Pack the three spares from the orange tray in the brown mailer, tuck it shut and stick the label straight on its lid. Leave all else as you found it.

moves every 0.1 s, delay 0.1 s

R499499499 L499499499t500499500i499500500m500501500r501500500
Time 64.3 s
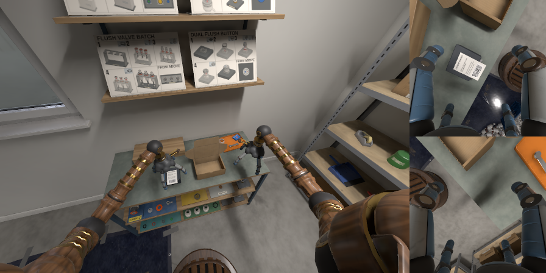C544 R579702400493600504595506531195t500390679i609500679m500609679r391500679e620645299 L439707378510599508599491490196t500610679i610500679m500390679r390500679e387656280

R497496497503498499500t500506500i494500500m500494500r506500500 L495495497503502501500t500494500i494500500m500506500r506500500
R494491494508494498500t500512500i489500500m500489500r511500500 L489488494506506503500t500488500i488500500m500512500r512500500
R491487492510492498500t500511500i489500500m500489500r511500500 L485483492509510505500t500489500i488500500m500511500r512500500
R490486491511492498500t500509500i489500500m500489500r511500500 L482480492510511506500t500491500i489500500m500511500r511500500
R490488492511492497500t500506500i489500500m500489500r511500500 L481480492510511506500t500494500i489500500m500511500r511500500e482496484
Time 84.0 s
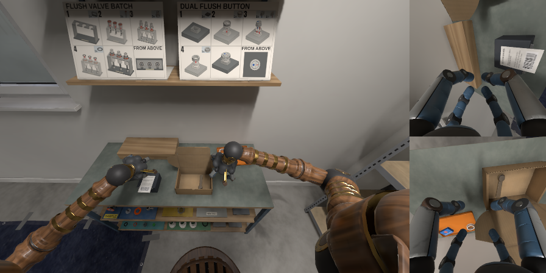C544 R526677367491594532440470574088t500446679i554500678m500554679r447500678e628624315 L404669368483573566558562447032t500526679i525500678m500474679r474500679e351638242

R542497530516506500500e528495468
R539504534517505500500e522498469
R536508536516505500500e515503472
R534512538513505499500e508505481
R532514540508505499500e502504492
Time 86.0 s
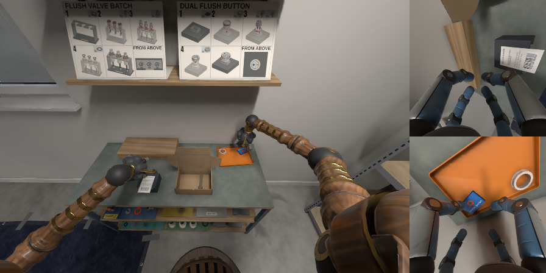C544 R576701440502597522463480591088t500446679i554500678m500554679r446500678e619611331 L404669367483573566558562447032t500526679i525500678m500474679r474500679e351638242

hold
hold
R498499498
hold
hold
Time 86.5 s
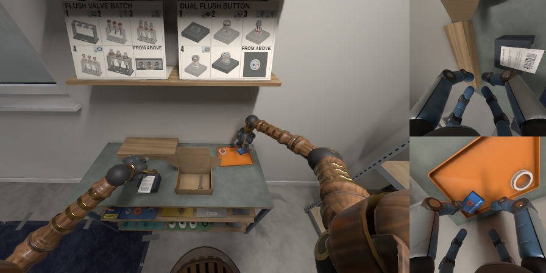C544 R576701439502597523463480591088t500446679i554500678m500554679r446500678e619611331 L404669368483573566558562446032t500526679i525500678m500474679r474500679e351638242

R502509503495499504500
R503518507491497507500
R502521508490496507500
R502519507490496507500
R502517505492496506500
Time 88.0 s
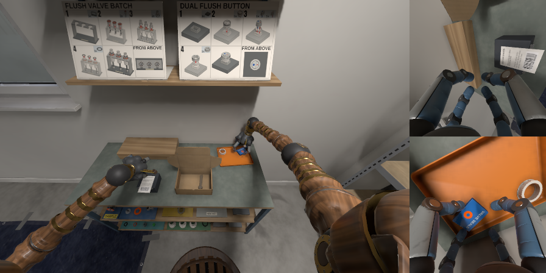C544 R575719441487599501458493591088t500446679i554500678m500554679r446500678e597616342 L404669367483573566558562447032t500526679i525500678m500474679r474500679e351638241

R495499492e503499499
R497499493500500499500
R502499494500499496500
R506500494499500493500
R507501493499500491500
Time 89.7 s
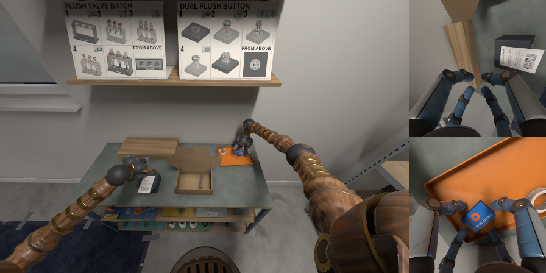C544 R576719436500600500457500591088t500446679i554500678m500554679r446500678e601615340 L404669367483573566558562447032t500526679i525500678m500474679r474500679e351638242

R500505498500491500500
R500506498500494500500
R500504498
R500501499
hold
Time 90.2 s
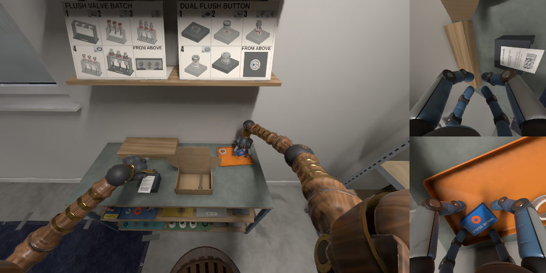C544 R576722436500600499450500587088t500446679i554500678m500554679r446500678e600616340 L404669367483573566558562446032t500526679i525500678m500474679r474500679e351638241

hold
Rt500503500i498500500m500497500r502500500
Rt500508500i492500500m500492500r507500500
Rt500512500i489500500m500488500r511500500
Rt500512500i489500500m500488500r511500500
Rt500512500i489500500m500488500r511500500
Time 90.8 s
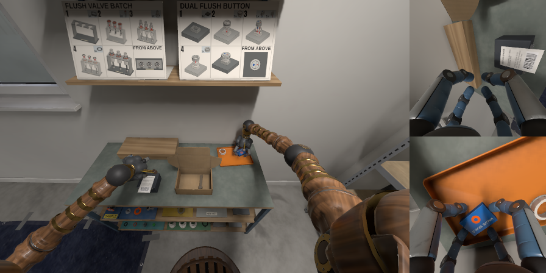C544 R576722436500600500450500587070t500456679i546500679m500545679r453500679e600616340 L404669367483573566558562447032t500526679i525500678m500474679r474500679e351638242

Rt500512500i501500500m500488500r499500500
Rt500500499i497500499m500499500r503500499
Rt500500498i491500497m500496497r509500497
Rt500504496i483500494m500489494r517500494
Rt500509496i480500493m500484493r520500493
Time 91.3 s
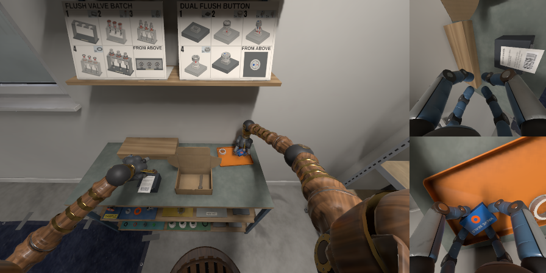C544 R576722436500600500450500587053t500464678i545499679m500537678r455500679e600616340 L404669368483573566558562447032t500526679i525500678m500474679r474500679e351638242

Rm500486494
Ri481501493
Rr519501493
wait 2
R500489498
R501479497
R503472491502499500500e523490494
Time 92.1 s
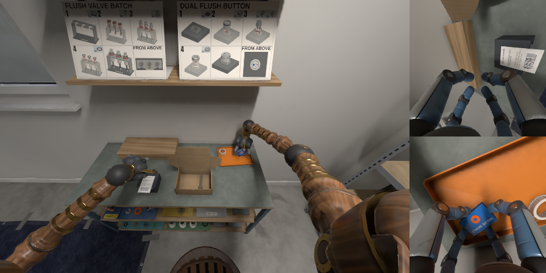C544 R576721436500600500450500587050t500466677i544499679m500535677r456499679e601616340 L404670367483573566558562446032t500526679i525500678m500474679r474500679e351638241

R502470483503499500500e534491486
R501470478506499499500e539494478
R499471475509499499500e539497474
R496471474510498499500e537497472
R491471470511498499500e534498471
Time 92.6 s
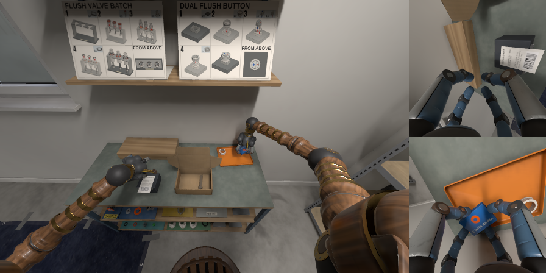C544 R576705427502599510448492585050t500466677i544499679m500535677r456499679e621612329 L404669367483573566558562447032t500526679i525500678m500474679r474500679e351638241

R486469467512498499500
R482468464513498500500
R478470462513498500500
R474473462513498500500
R470476463513497501500e511507479
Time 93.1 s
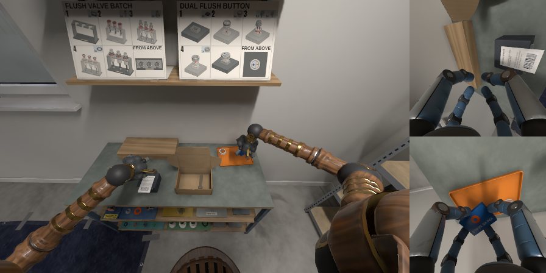C544 R568688410503594534445473579050t500466677i544499679m500535677r456499679e639612311 L404669368483573566558562446032t500526679i525500678m500474679r474500679e351638242

R467478464513497502500i481502493m499488495
R465481464513497502500
R464484464513497503500
R462486465512497504500e496521485
R461488467510496505500e493520490
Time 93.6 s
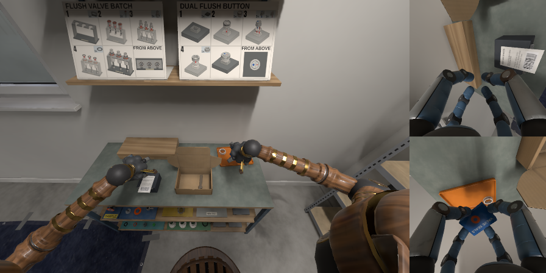C544 R550676392497582557442452566050t500466677i544499679m500535677r456499679e642620299 L404669368483573566558562446032t500526679i525500678m500474679r474500679e351638242

R459491468508496506500e490521493
R458493470504496506500e485520501
R457495471499496505500e481517509
R456498474493495505500e476514518
R454500476488495504500e471511528
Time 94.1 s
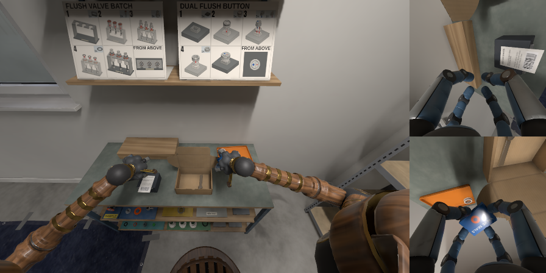C544 R527671375485575565444440556050t500466677i544499679m500535677r456499679e636630298 L404669368483573566558562446032t500526679i525500678m500474679r474500679e351638243

R454503478486495502500
R453507481486496501500
R453512485486496499500
R453516488487496498500e453509532
R455521493488497497500e452506530
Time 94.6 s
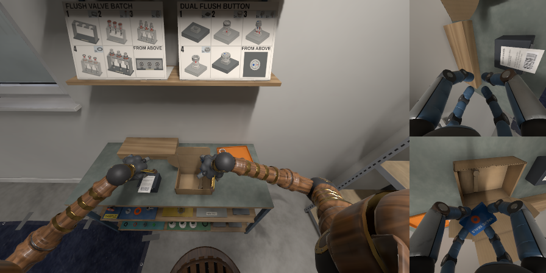C544 R501675364478588543440453565050t500466677i544499679m500535677r456499679e616637314 L404669368483573566558562447032t500526679i525500678m500474679r474500679e351638242

R458526499489497496500e452505526
R463530505489497495500e455502523
R470531510490498495500e460500520
R480526511493499496500
R489518509496499497500
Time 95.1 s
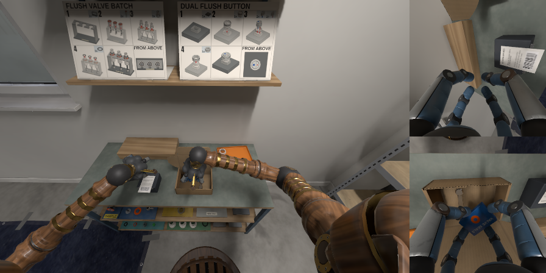C544 R479690364485597521434475570050t500466677i544499679m500535677r456499679e590639328 L404669368483573566558562447032t500526679i525500678m500474679r474500679e352638242

R496509505
hold
hold
hold
R501499500500500500500
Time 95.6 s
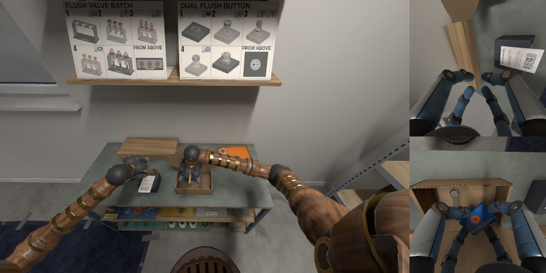C544 R476696366488598517432479571050t500466677i544499679m500535677r456499679e585639331 L404669368483573566558562447032t500526679i525500678m500474679r474500679e351638242

hold
R500503500498500499500
R499512502494500496500
R497520504491500493500
R497525505489500492500
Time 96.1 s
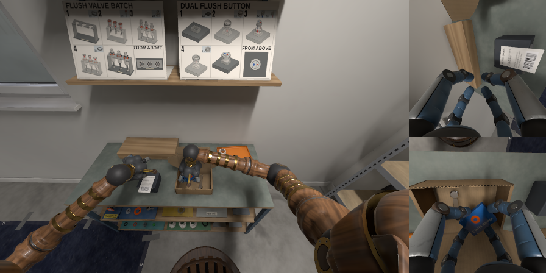C544 R475698367491599513432484571050t500466677i544499679m500535677r456499679e582639332 L404669368483573566558562447032t500526679i525500678m500474679r474500679e351638242

R498529503491500494500i481502493m501488495e477498506
R499533501495500497500e487503500
R501531499e493507495
R502524499
R502516499
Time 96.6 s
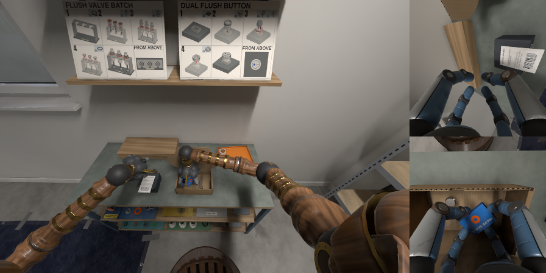C544 R474715368500600499431501572050t500466677i544499679m500535677r456499679e573640333 L404669368483573566558562446032t500526679i525500678m500474679r474500679e352638242

R501512499
R501509499t500504499i489501497m500493498r511501497
Rt500501500i499500500m500499500r501500500
Rt500499500i501500500m500501500r499500500
Rt500498500i501500500m500501500r499500500
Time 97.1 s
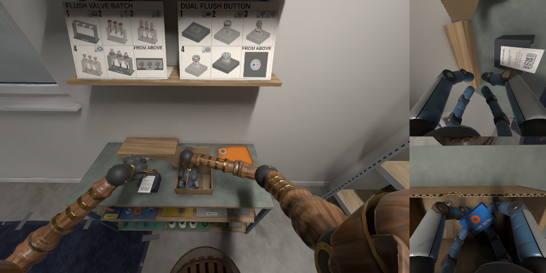C544 R475722368500600499431500572051t500465677i545499679m500536678r455500679e572642331 L404670368483573566558562447032t500526679i525500678m500474679r474500679e352638242

Rt500498499i501500499m500502499r498500499
Rt500497500i502500500m500502500
Rt500490501i508500500m500510500r493500500
Rt500489501i507501500m500510501
Rt500491501i504501500m500509501r496500500
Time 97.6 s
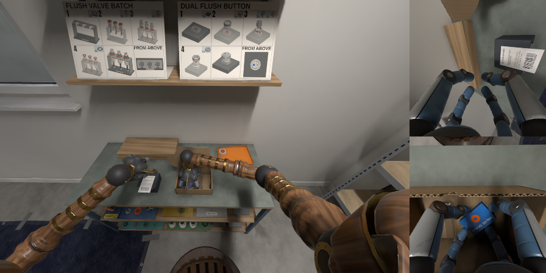C544 R475722368500600500431500572060t500460677i548499679m500540678r451500678e572642331 L404670368483573566558562447032t500526679i525500678m500474679r474500679e352638242

Ri499501500r501500500
Rt500498501i497500500r503500500
hold
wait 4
R501500500
hold
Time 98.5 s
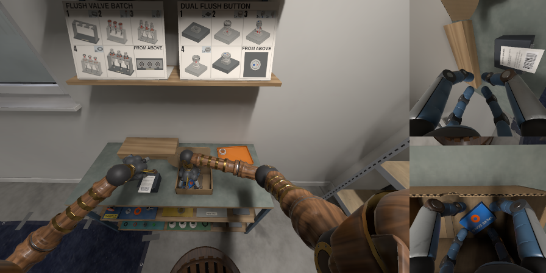C544 R475722368500600500431500572079t500451679i550500679m500549679r450500679e572642331 L404670368483573566558562447032t500526679i525500678m500474679r474500679e352638242

hold
hold
R502488499
R502475499t500503500i497500500m500497500r503500500
R507466496t500505500i495500500m500495500r505500500e508489508
R513461492t500505500i495500500
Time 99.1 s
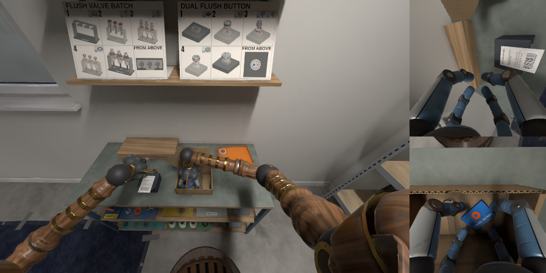C544 R475717368500600500431500573078t500451679i550500679m500549679r451500679e573641332 L404670368483573566558562447032t500526679i525500678m500474679r474500679e352638242

R523461488501500501500t500502499i497500499m500498499
R533463485502499501500t500506498i492500498m500492498r508500498
R539465485506499503500t500501500i498500500m500499500r502500500e543496489
R541466489509499505500i500500501
R543468493511498505500
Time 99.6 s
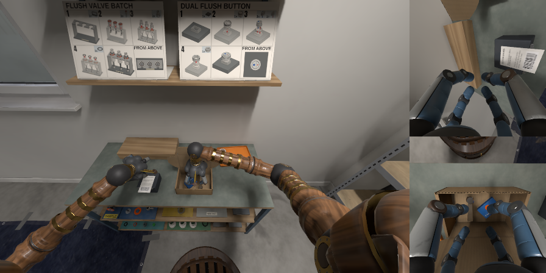C544 R488696362496600506431493572063t500459678i541500678m500541678r459500678e591638330 L404669368483573566558562447032t500526679i525500678m500474679r474500679e352638242

R544470498512498504500
R545473504513499503500t500499500e549487478
R546475509514499501500
R546479515514499500500
R545483519514500500500
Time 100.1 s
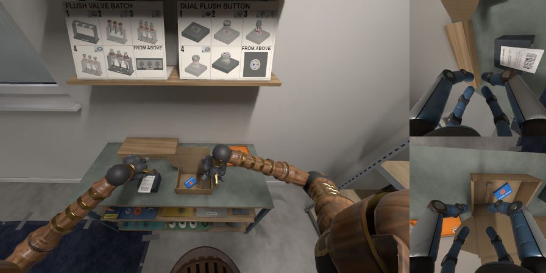C544 R512680364488595530430471565067t500456679i544500679m500543679r457500679e619633316 L404669368483573566558562447032t500526679i525500678m500474679r474500679e351638242

R543487524515500499500
R541491529516500498500e530483477
R537496533515500497500e524486481
R533501537514500496500e517491484
R529506541510500496500e508493494
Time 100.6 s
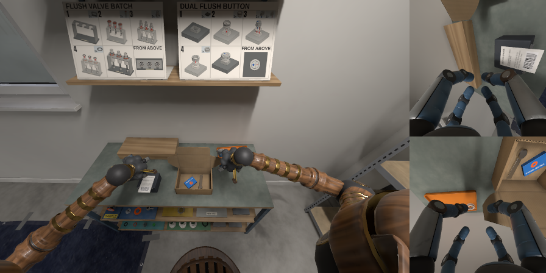C544 R534673380490583555428456554067t500456679i544500679m500543679r457500679e637625302 L404669368483573566558562447032t500526679i525500678m500474679r474500679e351638242

R524510544504500496500e502491507
R518514546497500496500e494488522
R512518547492500497500e487485532
R506522546489499498500e480485538
R500525545487499498500e474487541
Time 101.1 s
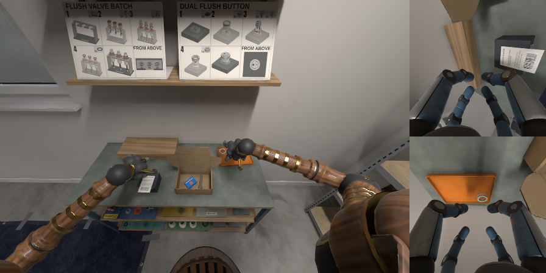C544 R547680405496582557425460553067t500456679i544500679m500543679r457500679e637619308 L404669368483573566558562447032t500526679i525500678m500474679r474500679e351638242

R494527543486499499500e466490544
R488529540486498499500
R484529536486498499500
R482528531487499499500
R484522522490499500500
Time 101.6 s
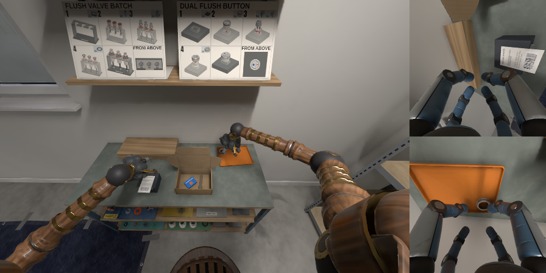C544 R543697427497594533422477559067t500456679i544500679m500543679r457500679e618613330 L404669368483573566558562447032t500526679i525500678m500474679r474500679e351638242

R488515513494499500500
R494507505497500500500
hold
R500499499
hold
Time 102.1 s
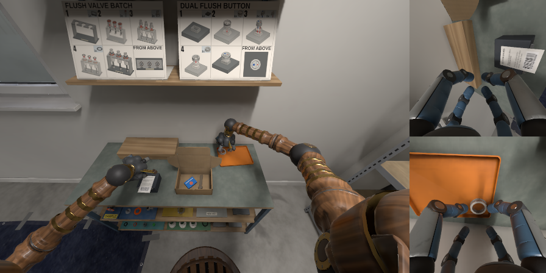C544 R539704434497598522422485560067t500456679i544500679m500543679r457500679e605614339 L404669367483573566558562447032t500526679i525500678m500474679r474500679e351638241

R500502500500500500500
R499510504495500499500
R499519507489501498500
R497523508487502498500e452498520
R497523507489502499500e449499520
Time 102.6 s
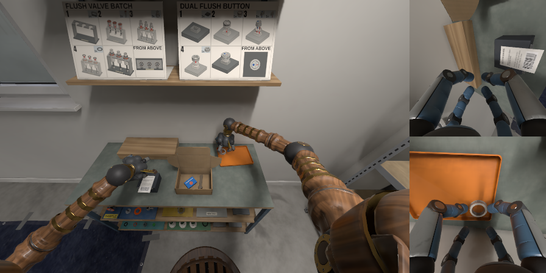C544 R538709436499599514422490562067t500456679i544500679m500543679r457500679e597614343 L404669368483573566558562447032t500526679i525500678m500474679r474500679e351638242

R499519505492502499500
R500515501496501499500
R501513499
R502513498
R501509499
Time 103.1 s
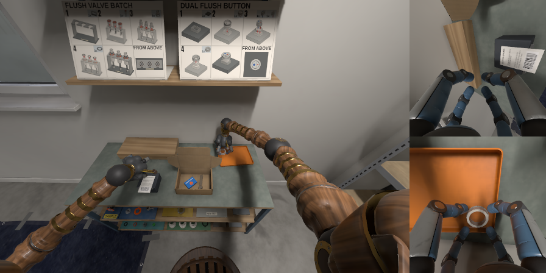C544 R538720438500600500423500564067t500456679i544500679m500543679r457500679e579615348 L404669367483573566558562447032t500526679i525500678m500474679r474500679e351638241

R500503499
R500500499r499501500
Rt500501500i499500500r500501500
Rt500506500i493500500m500494500r506501500
Rt500512500i489500500m500489500r511501500
Rt500501500i498500500m500498500r502500500
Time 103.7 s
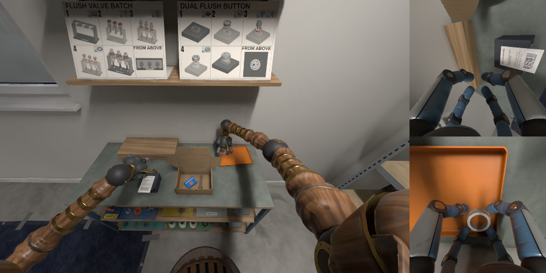C544 R538722438500600500423500564065t500458679i542500679m500542678r458500679e578616348 L404669368483573566558562447032t500526679i525500678m500474679r474500679e351638242

Rt500505498i492500497m500493497r508500497
Rt500509496i486500494m500487494r514500494
Rt500514495i481500493m500482493r518500493
Rt500511496
hold
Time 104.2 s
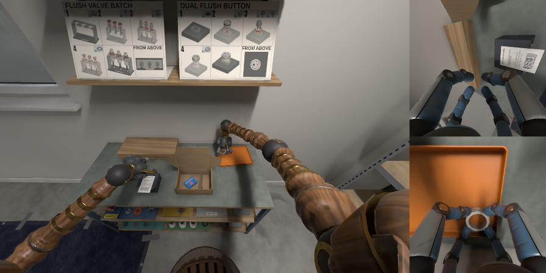C544 R538723438500600500423500564048t500466678i534499677m500534677r466500677e578616348 L404669367483573566558562446032t500526679i525500678m500474679r474500679e351638241

hold
R501490499 L501499499499506505500
R502480497i484501493 L501499499497511510500
R506473491502500500500 L501499499497513512500
R511472483504501501500e543493491 L501499499497513512500
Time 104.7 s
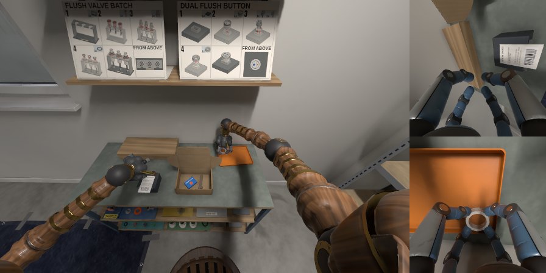C544 R538718438501600501423500564048t500466678i534499678m500534677r466500678e581615347 L404669367483573566548565441032t500526679i525500678m500474679r474500679e348634243

R513472480506501501500 L501498499497511510500
R513474479508500501500 L501498499498509508500
R511475477510500502500 L501499499498509508500
R511473473511501502500 L500500499498510509500e490480512
R511470469512501501500 L500499499497511510500
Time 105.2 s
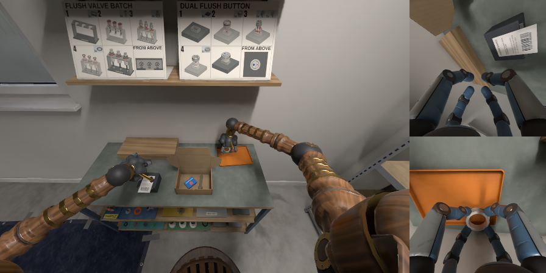C544 R544704428500599515424490564048t500466678i534500678m500534677r466500678e609613337 L404669368483573566522568430032t500526679i525500678m500474679r474500679e342624248

R509468464513501501500e542498469 L500499499497512510500
R506468460514501502500e540499466 L501499499497512511500
R503470457514501502500 L500499498497512512500
R499473455513500502500 L501499499497513512500
R493477453513500502500 L500499499497513512500
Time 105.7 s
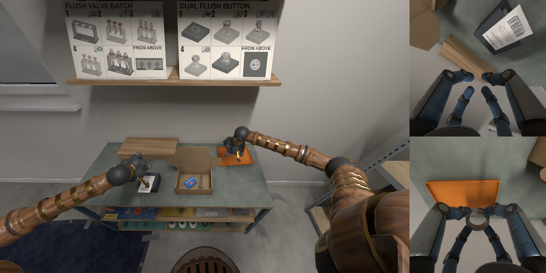C544 R547686409498591541426471560048t500466678i534500678m500534677r466500678e632613318 L404669368483573566491566425032t500526679i525500678m500474679r474500679e336611254

R488481452513501503500 L500499499496513511500
R482486453512500504500e509520469 L500500499496513511500e494471517
R477491453511500505500e504522472 L500500499497513512500
R471496456508499506500 L500499500497513512500
R467500460504499507500 L500499499497513512500
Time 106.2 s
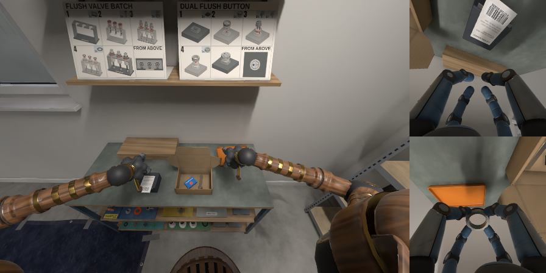C544 R539676384492578562429452551048t500466678i534500678m500534677r466500678e640623299 L404670368483573566458556428032t500526679i525500678m500474679r474500679e333597262

R464505464498499507500 L500499499497513512500
R462508468492498506500 L500499499496513511500
R459510474488498505500 L501500500496513511500
R456513480486498504500e466518525 L500499500497513512500
R454516485485499502500e460518530 L500499499497513512500
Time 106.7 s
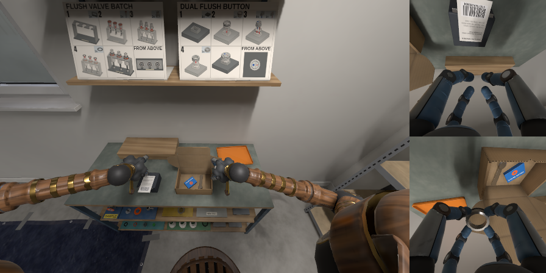C544 R519679366481581556434447553048t500466678i534500678m500534677r466500678e631636298 L404670368483573566430539440032t500526679i525500678m500474679r474500679e332583270

R454517489485499500500e454518530 L500499499497513512500
R453518494486499499500e449516530 L501499499497513512500
R453519500487500498500e446512531 L501499498497513511500
R455519506488501496500e445507532 L501499498497509508500
R457517510489501495500e446501531
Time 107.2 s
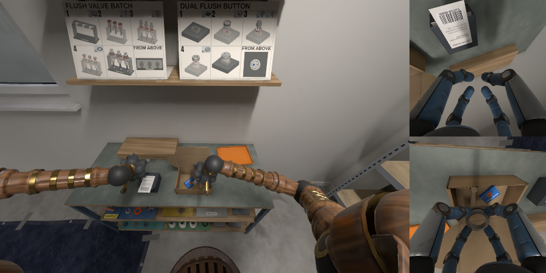C544 R492690361481593532433464565048t500466678i534500678m500534677r466500678e605644315 L404669368483573567410517459032t500526679i525500678m500474679r474500679e334570278

R465514511492500496500e455497525
R476509510494500497500 L501499499500500500500
R488504506i483501492m499485494 L502498499
R497501502
hold
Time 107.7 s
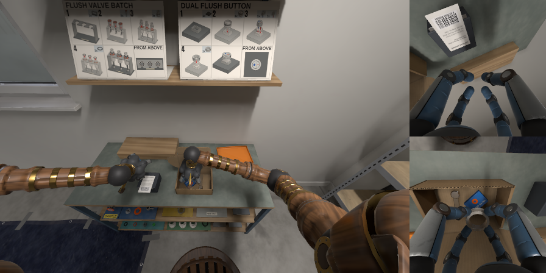C544 R476697365489598517431480570048t500466678i534500678m500534677r466500678e584644326 L404670367483573566409514461032t500526679i525500678m500474679r474500679e335568279

hold
hold
hold
hold
L502500500
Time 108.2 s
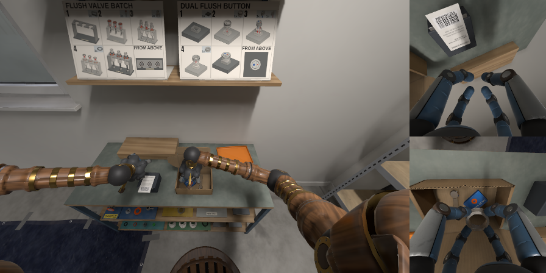C544 R476697366488598518432479570048t500466678i533500678m500534677r466500678e584644326 L404669368483573566409514461032t500526679i525500678m500474679r474500679e335568279

hold
hold
R501501500499500499500
R499509502494500496500
R498518504490500493500
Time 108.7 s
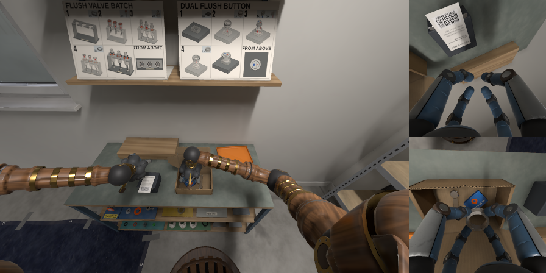C544 R476698366489598517431480570048t500466678i533500678m500534677r466500678e583644327 L404670368483573566409514461032t500526679i525500678m500474679r474500679e335568280

R498527504489500493500
R498531504490500494500
R500529502494500496500t500509496m501484493r516501493e484499504
R501523499e493502500
R502517499e498504497
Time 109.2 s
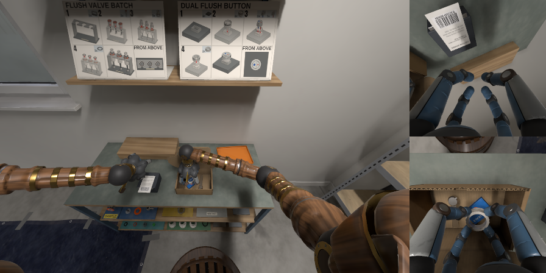C544 R475712367500600499430501572048t500466678i533500678m500534677r466500678e573642330 L405670368483573566409514461032t500526679i525500678m500474679r474500679e335568279

R502512499t500507497i487500495m500488495r512500495
R501507499t500502499i496500498m500496498r504500498
Rt500499500i501500500m500501500r499500500
R501499499t500499500i501500500m500501500r499500500
Rt500498500i501500500m500502500r498500500
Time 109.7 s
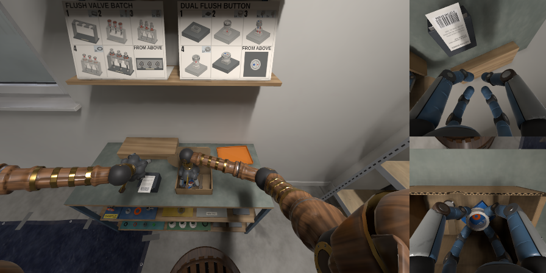C544 R475718367500600500430501572051t500465678i535500678m500535678r465500678e572644329 L405670368483573566409514461032t500526679i525500678m500474679r474500679e335568279

Rt500498500i502500500m500502500r498500500
Rt500495500i506500500m500505500r495500500
hold
Rt500496501i505500501m500505501r496500501
Rr497500501
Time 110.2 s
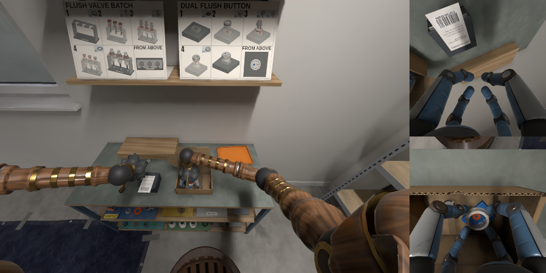C544 R475718367500600500430500572061t500459678i540500678m500540678r460500678e572644329 L405670368483573566409514461032t500526679i525500678m500474679r474500679e335568280

Rt500498501
Rt500499500
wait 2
R501490499 L508496503497506503500
R502479499t500503500i497500500m500498500r503500500 L514494508494512505500e512470524
R507472495t500508500i491500500m500492500r508500500 L517493510493514506500
R513470489501500502500t500512500i488500500m500488500r512500500 L518494509493514506500
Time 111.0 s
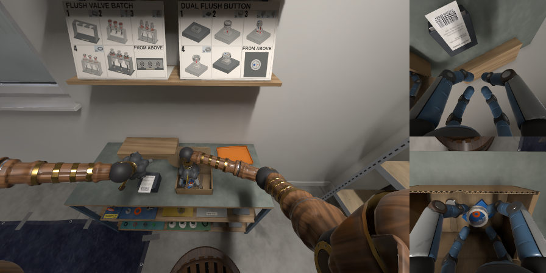C544 R476714367500600500430500572064t500458679i542500679m500542679r458500679e573643330 L408669370486575564405509469032t500526679i526500678m500474679r474500679e338562285

R518468487503500503500t500512500i487500500m500488500r512500500 L517495508492514504500
R523468487505500505500t500502499i498500499m500498499r502500499e531501492 L515494508491514502500
R526470489508500507500t500504498i492500497m500493497r507500497e539502486 L514494508490515501500
R530471492509500507500t500502500i497500500m500498500r503500500 L514495509490514501500e518469516
R532472495510500507500 L514495509490514500500e515479513
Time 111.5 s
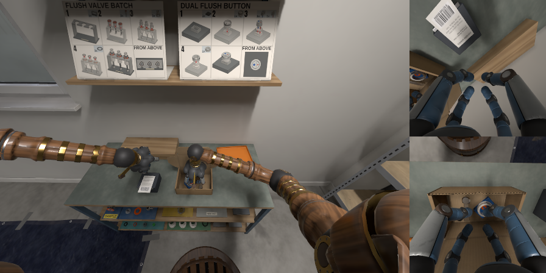C544 R485697362492599509431488571042t500469678i530500678m500531678r469500678e589644325 L416667374497584554400499496032t500526679i526500678m500474679r474500679e347544295

R532473498511500508500t500502501i499500501m500498501r502500501 L514496508490515499500e513484511
R534473501510501507500t500501500i497500499m500498499r502500499 L513495508491515499500e513487511
R535474504509501506500t500506497i490500495m500491496r510500496 L514496508491515499500e513491512
R535476508506500504500t500501500i499500500m500499500r501500500 L514497509492515499500e511497512
R536476511500499502500t500504499i495500498m500495499r505500498 L514497509492515498500e507505511
